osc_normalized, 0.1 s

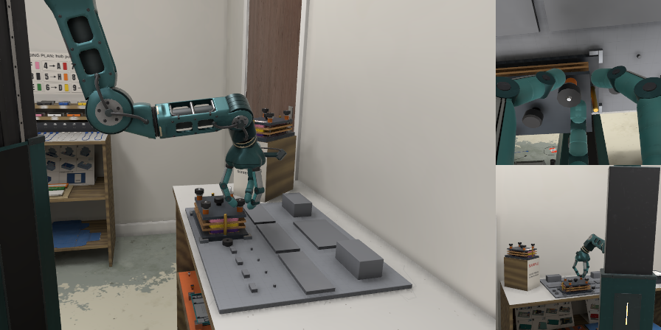R 407 211 100, 0 0 -100, -17 -99 0, 33, tips 0 -24 152, 21 12 152, -22 13 153. Base. Camera 567 -718 425, -16 96 -24, 98 17 3

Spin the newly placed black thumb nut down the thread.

[-0.018, 0.037, 0.000, 0.000, 0.000, 0.000, 0.57, 0.000, 0.000, 0.000, 0.000, 0.000, 0.000, 0.000, 0.000, 0.000, 0.000, 0.000, 0.000]
